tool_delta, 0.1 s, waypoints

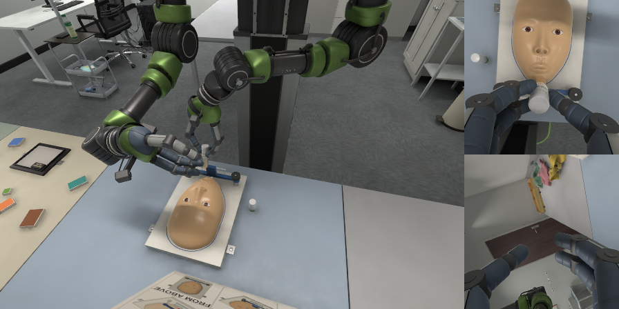R -93 328 297, 94 20 -28, -13 96 26, 30, tips 0 -24 145, 12 23 147, -12 23 147. L -99 447 449, -10 95 -29, -96 -1 29, 9, tips 0 14 145, 12 -14 146, -12 -12 146. Base. Camera 1425, -3 72 69, 100 5 0

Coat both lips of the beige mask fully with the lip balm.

R501500501500500500501t500500500i500500500m500499500 L498502510502500499491t500484493i500517492m500513495 B500500500
